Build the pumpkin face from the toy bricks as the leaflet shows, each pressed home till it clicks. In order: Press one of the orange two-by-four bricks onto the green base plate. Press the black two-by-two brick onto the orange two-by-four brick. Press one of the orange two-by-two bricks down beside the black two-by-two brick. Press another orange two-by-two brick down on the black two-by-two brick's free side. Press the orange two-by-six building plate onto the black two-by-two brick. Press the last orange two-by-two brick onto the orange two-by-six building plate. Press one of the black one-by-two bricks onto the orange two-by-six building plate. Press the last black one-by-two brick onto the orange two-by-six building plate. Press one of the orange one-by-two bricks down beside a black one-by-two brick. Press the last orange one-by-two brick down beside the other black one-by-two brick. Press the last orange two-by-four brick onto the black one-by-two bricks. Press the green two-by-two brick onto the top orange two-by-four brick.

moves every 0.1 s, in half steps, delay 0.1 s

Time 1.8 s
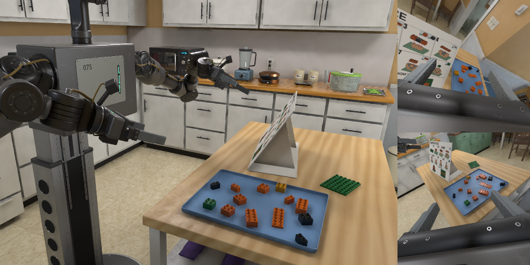C519 R472566430577539550555499416110e369566369 L545558552568528432444460428110e487578644

hold
B500500502
B500500508
B501500516
B501500524
L501500503 B502500532
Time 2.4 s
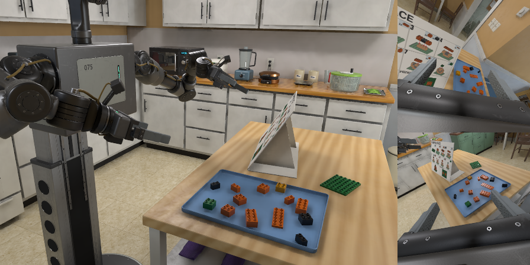C519 R475566432576538553558499418110e373566368 L544558557570528434446460426110e484578646

R501500503 B502500539
B502500546
L499500502 B503500552
B503500558
R502500501 L499502502 B503500564
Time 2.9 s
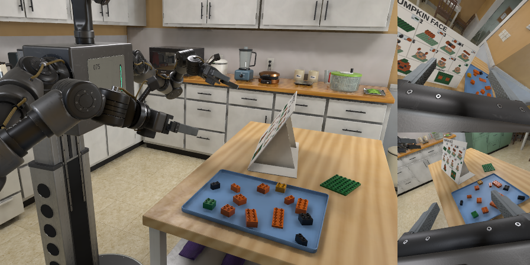C519 R491566447566538565570499429110e399566367 L538558582580528447459460418110e465578659

B503500568
L499500502 B504500572
B504500577
B504500580
L499500502 B504500581
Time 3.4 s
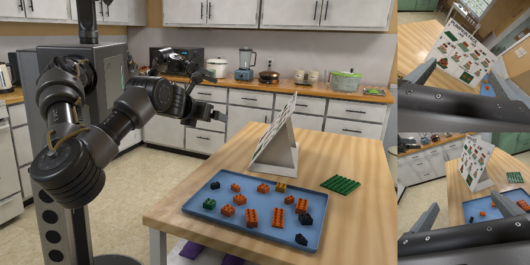C519 R510566477546539580587499451110e442566374 L519558619591528470483460410110e429579673

R499498502 B505500583
B505500584
B504500585
B504500583
B504500581
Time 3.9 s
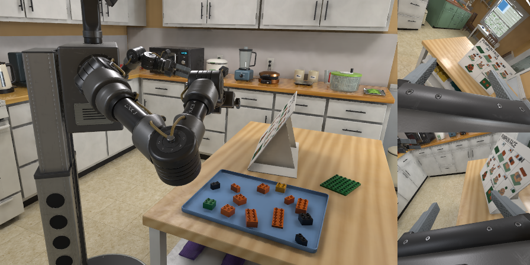C519 R521566516519539590598499480110e488566397 L486559654596528500512460409110e384579677

B504500579
B504500576
B504500573
B504500567
B503500562
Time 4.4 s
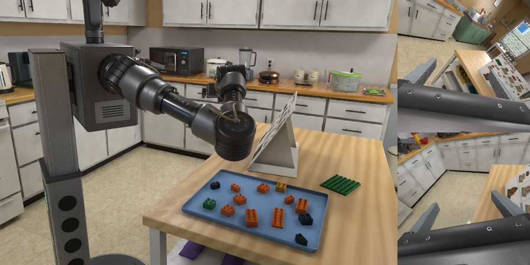C519 R520566553493539592600499509110e523566430 L447559675592528527537460416110e342579668

L501498498 B503500556
R499500497 L501498498 B503500550
B503500544
B502500537
R501500498 L503500499 B501500529
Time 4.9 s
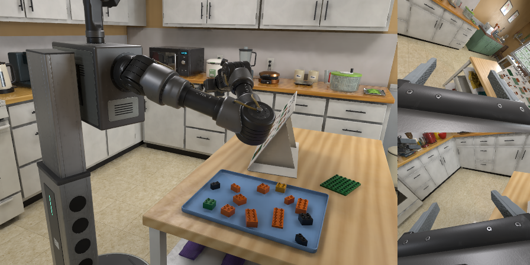C519 R514566577475539589596499528110e541566459 L418558683585528545552460425110e315579655

B501500521
B501500513
R504500497 L503500499
hold
hold
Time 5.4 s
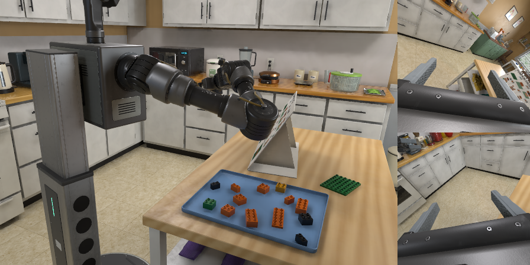C519 R511566583470539587594499533110e546566469 L410559684582528549557460428110e307579649

hold
hold
hold
R510508478498502499495
R519518454495504497485
R533528425490508498500
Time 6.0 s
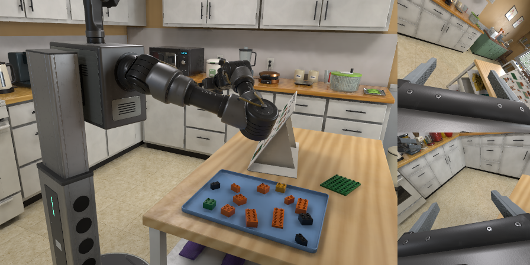C519 R512566582471539587595499532110e545565466 L410559684582528549557460428110e307579649

R541534409490510498485
R543536405488510497500
R541536409488508497492
R542536411488508497500e443306429
R546538407488512497492e441330457
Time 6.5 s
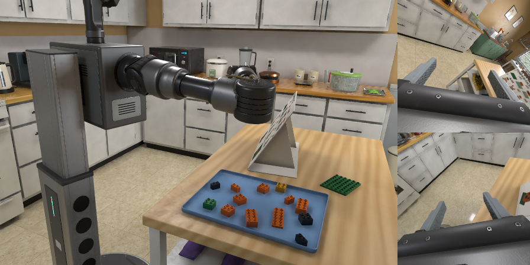C519 R522575559479548585597499525077e534540437 L411558683583528549556460428110e307579649

R550536402488514497500
R552538399487514499493
R554540399487514499500
R552540403487514499494
R554540404486514498500
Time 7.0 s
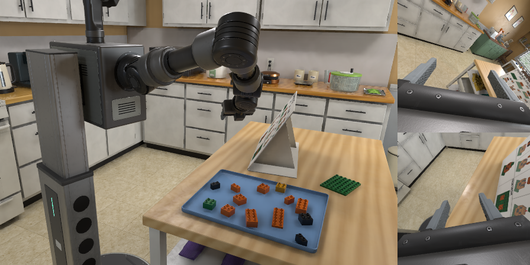C519 R535585534489558581599499514062e520508430 L410558684583528549556460428110e307579649

R555540407486514498495
R558542406487516500500
R558542406487518500497
R561542407487518500500
R563542408487520500500
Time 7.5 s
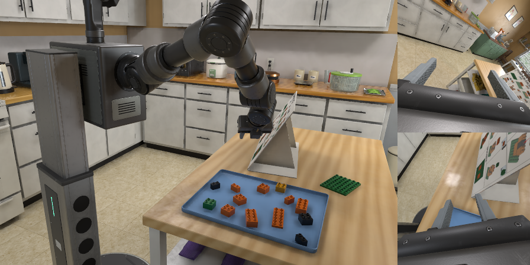C519 R549595509501567574600499500048e514502428 L410558684583528549556460428110e307579649

R564544411486522502500
R567544414486522502500
R569544415486522502500
R569544415488524503500
R569544415488524503500
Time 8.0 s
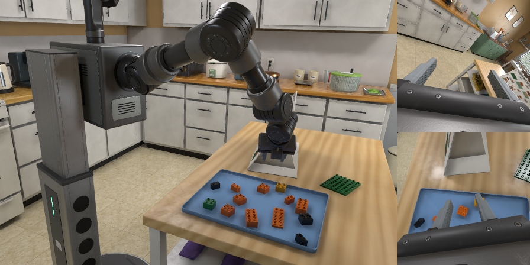C519 R566607485513575564598500481048e516505427 L410558684583528549556460428110e307579649

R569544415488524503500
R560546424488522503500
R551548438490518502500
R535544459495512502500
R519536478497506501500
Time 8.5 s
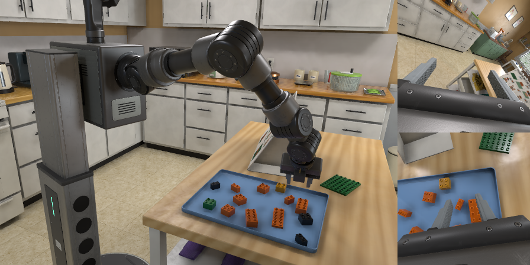C519 R583619465521582554593500463048e521515428 L411558684583528549556460428110e307579649

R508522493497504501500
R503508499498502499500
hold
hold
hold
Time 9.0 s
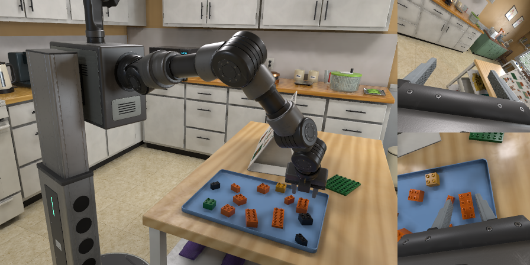C519 R585624462523583552592500460048e523519428 L411558684582528549557460428110e307579649

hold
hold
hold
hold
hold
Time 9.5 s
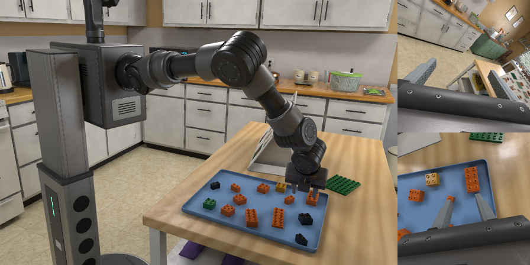C519 R585624462523583552592500460048e523519428 L411558684582528549557460428110e307579649

R517498515500502500500
R535498530500506500500
R546498539502508501500
R547498542503508499500
R539498534501508498500
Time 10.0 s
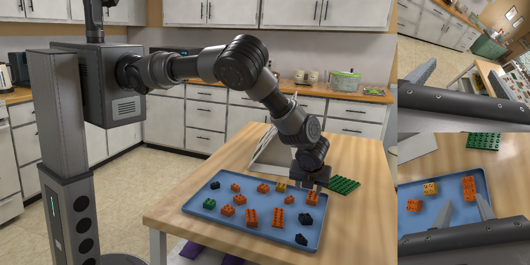C519 R591623467524582551590500457048e525522430 L410558684582528549557460428110e307579649

R526498524
R513498510
hold
hold
hold
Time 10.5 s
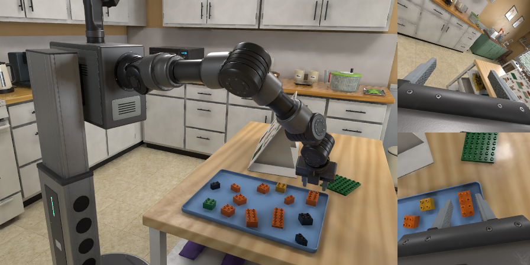C519 R597623472527582551589500454048e527525431 L411558684582528549557460428110e307579649

R500512500
R500528500
R500538500
R502540501
R500532500
R500522500
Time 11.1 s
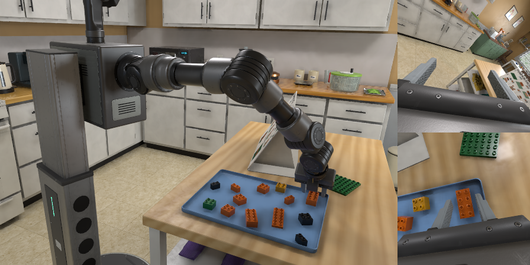C519 R598630472527582551589500454048e529531432 L411558684582528549557460428110e307579649

R498510499
hold
hold
R500500500500502500460
R502500501500502500460
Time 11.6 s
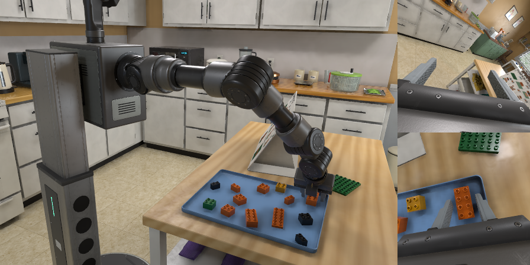C519 R597633472527582551589500454048e529533432 L410558684582528549557460428110e307579649

R500498500500500500460
R500498500500500500460
R500500500500500500468
hold
hold
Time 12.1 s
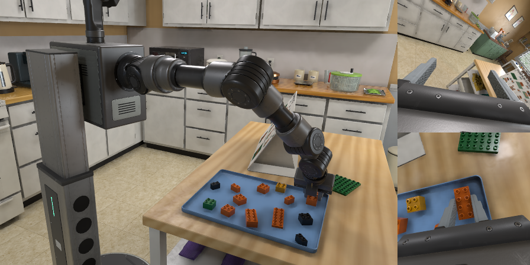C519 R597633472527582551588500453030e529533432 L411558684582528549557460428110e307579649

hold
R500478500
R501454503
R516432514500504500500
R533430529500510500500
R557452547500516500500
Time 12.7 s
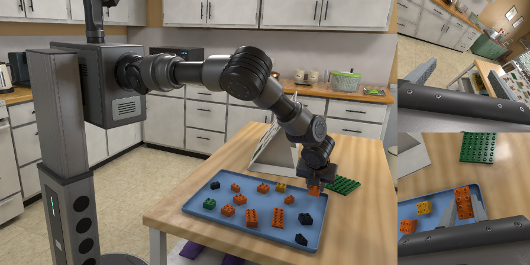C519 R600623474528582550587500451030e528527432 L410558684582528549557460428110e307579649

R579480562500520500500
R587500568500524500500
R587504563500526500500
R583508563500524500500
R578514565500522500500
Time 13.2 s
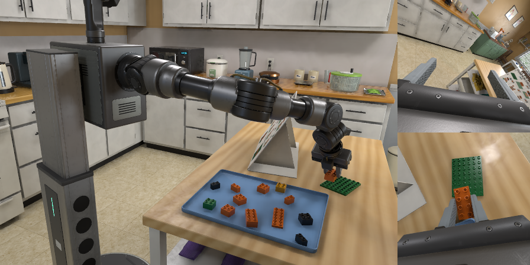C519 R620619489537582544576501435030e534545439 L411558684582528549557460428110e307579649

R569522564498520499500
R559528552498516499500
R538528531498510499500 L497500501
R520526514498506499500
R506518501
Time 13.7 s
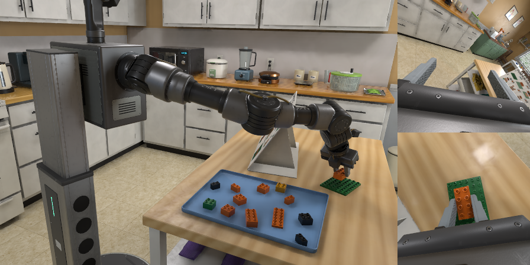C519 R634625502542582539567501426030e545560463 L410559684582528549557460428110e307579649

hold
R501500498 L503500499
hold
hold
R500508500
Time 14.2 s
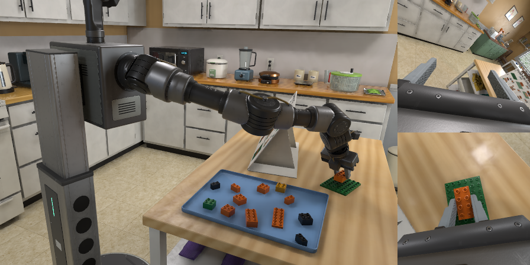C519 R635627502543582538566500425030e545561464 L411558684582528549557460428110e307579649

R501514498500502500500
R503516499
R503512499
R502508501
R500506500
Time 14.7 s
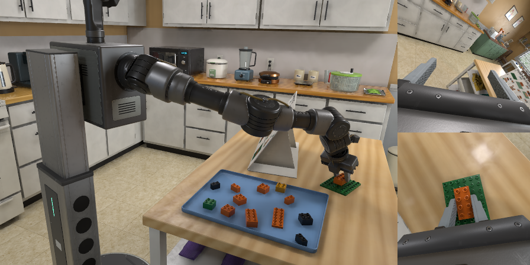C519 R635630502543582538566500424030e546562466 L411558684582528549557460428110e307579649

hold
R499502497
R501502498
R500504500
hold
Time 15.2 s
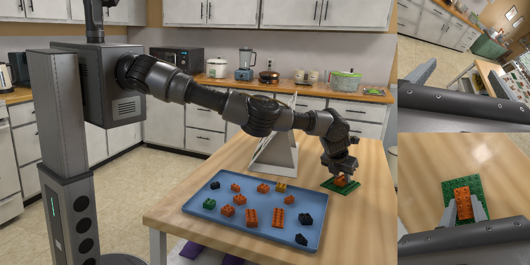C519 R635631502543582538565500424030e546563466 L411558684582528549557460428110e307579649

R500502500
R500504500
R500506500
R500512500 L500500500
R498518499497500501500
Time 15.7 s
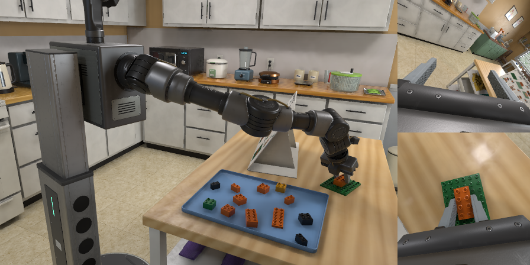C519 R635631502543582538565500424030e546563467 L410558684583528549556460428110e307579649

R498522499
R498528499496500503500
R498534499
R498538499
R498536499497500507500
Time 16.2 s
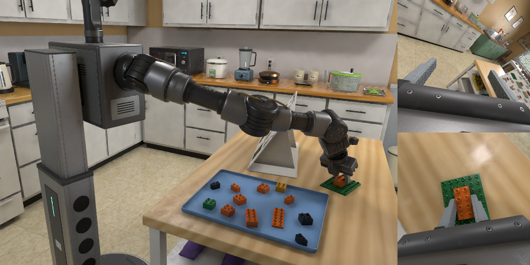C519 R635632502544581538565500424031e546563467 L409559684583527549556460428110e307579649

hold
hold
hold
R497514501498498504500
R497504501499496502500
R499496502499494502500
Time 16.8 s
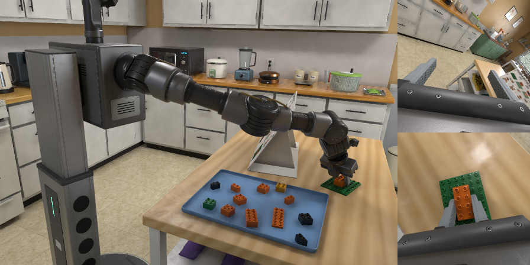C519 R635633501543582537565500424031e546563469 L410559684583528549556460428110e307579649

R499488502500494500500
R499488502
hold
hold
hold
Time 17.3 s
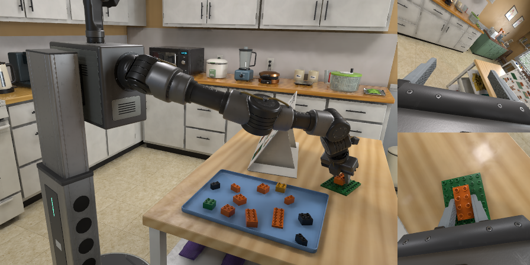C519 R635632502542582538568499427031e546562468 L410558684582528549557460428110e307579649

hold
hold
R500502500
R500504500500502500500
R500506500
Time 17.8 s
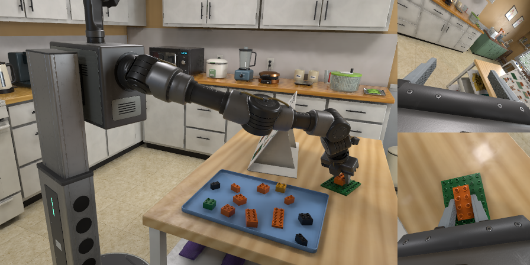C519 R635632502542582538568500427031e546562468 L410558684582528549557460428110e307579649

hold
R500504500
hold
R499502502
R498502499
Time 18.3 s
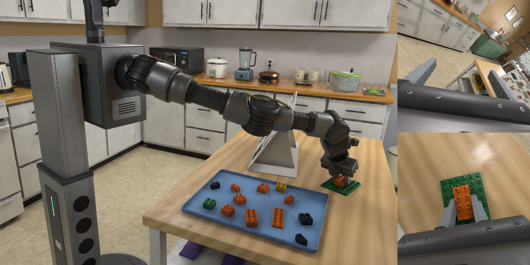C519 R635633502542582538567500426031e546563469 L411558684582528549557460428110e307579649

R498504499
R501504498
R500506500
R500508500
R500512500
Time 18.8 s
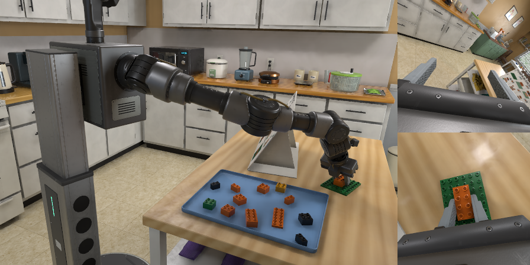C519 R635633502542582538567500426031e546563469 L410558684583528549556460428110e307579649

R500518500
R500524500498500504500
R500530500
R500534500496500505500
R498540499
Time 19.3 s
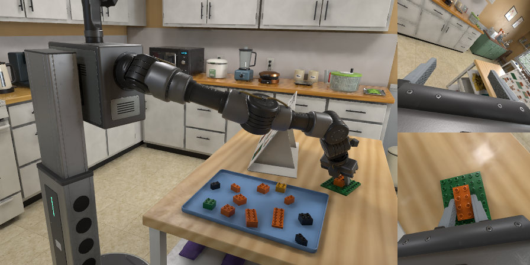C519 R635633502542582539567500426031e547563471 L409559684583527549556460428110e307579649

hold
hold
hold
R498532499
R500522500496500505500
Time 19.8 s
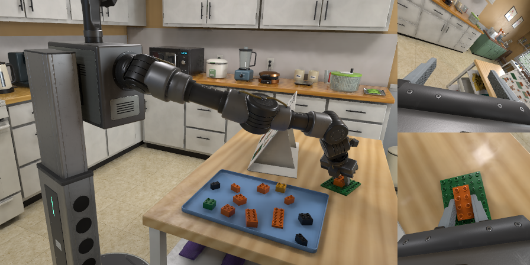C519 R635633502543582539567500426031e547563471 L409559684583527549556460428110e307579649

R500512500496498503500
R500502500499500502500
R500494500500500500500
R500486500501500498500
hold
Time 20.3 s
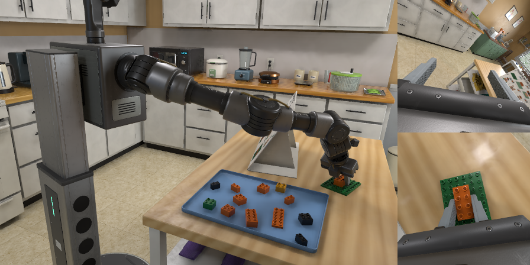C519 R635633502542582538567500426031e546563469 L411558684582528549557460428110e307579649

hold
hold
R500500500
hold
hold
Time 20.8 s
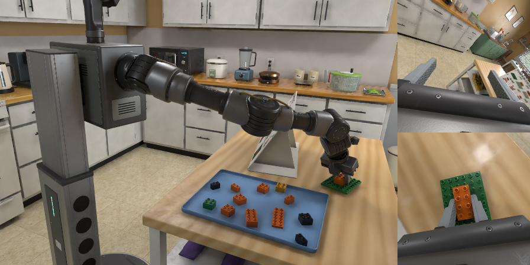C519 R635632502543582539567500426031e546562467 L411558684582528549557460428110e307579649

hold
hold
hold
R500504500
R500508500
R500510500
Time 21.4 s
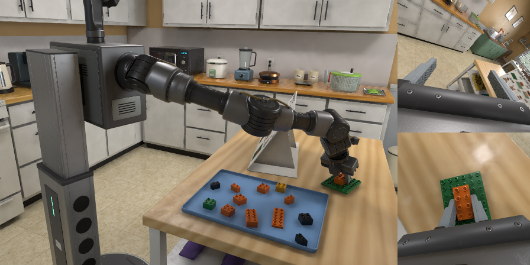C519 R635632502543582539567500426031e546563467 L411558684582528549557460428110e307579649

R499510502
R499510502
R498512499499500502500
R498518499
R498524499498500504500
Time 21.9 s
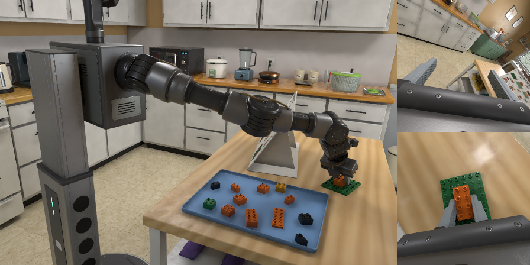C519 R635633502543582539567500426031e546563468 L410558684583528549556460428110e307579649

hold
hold
hold
R498514499
R498504499499500502514
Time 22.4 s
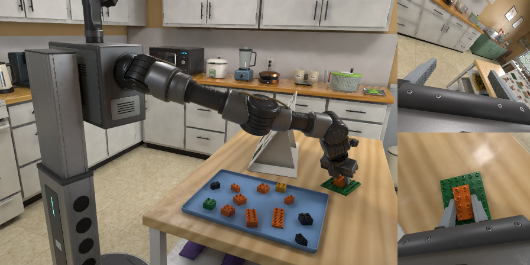C519 R635633502543581539567500426031e546563470 L410559684583527549556460428110e307579649

R498502499500500500508
hold
hold
R499494502
R503472504
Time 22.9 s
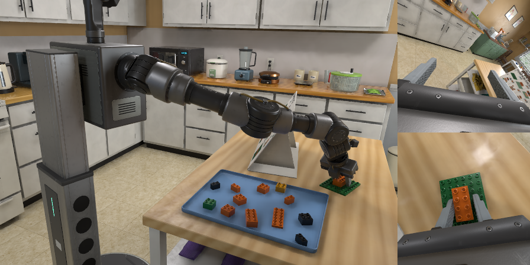C519 R635634502543581539567500426039e546564467 L411558684582528549557460428110e307579649

R506450505
R505458503
hold
hold
R500500500500500500475
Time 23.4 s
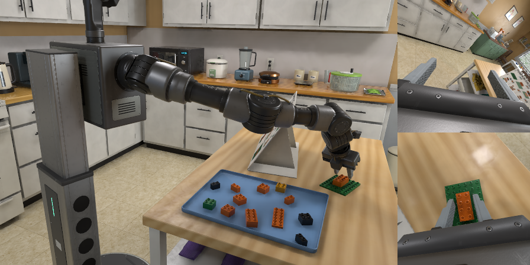C519 R636626502543582539567500426039e546560466 L410558684582528549557460428110e307579649

hold
hold
hold
hold
R500502500
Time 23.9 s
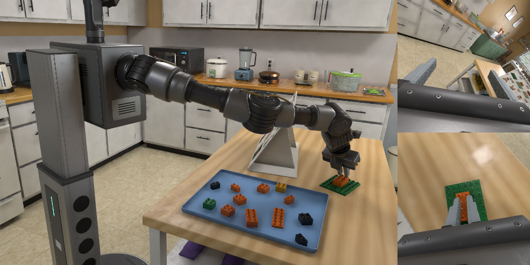C519 R636626502543582539567500426014e546560466 L410558684582528549557460428110e307579649

hold
R500508500
R500514500
R500522500499500502500
R498524499
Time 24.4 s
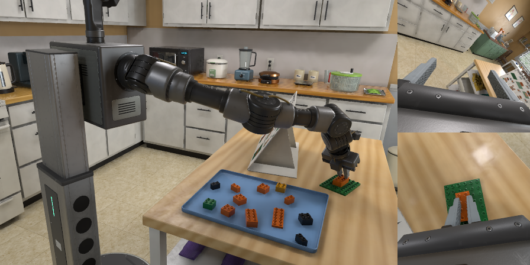C519 R636628502543581539567500426014e546561467 L410558684582528549557460428110e307579649

R500530500496498503500
R502534501496498505500
R501534503
R501538503496500505500
R501540503
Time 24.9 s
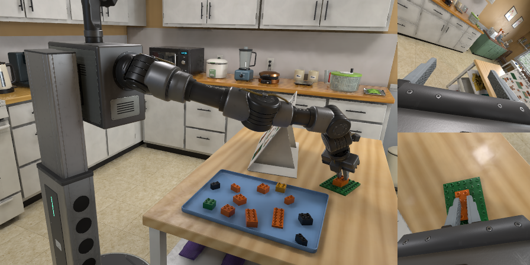C519 R636629502542582539568500426014e547561470 L409558684583527549556460428110e307579649

R503540504
L511500501
hold
hold
hold
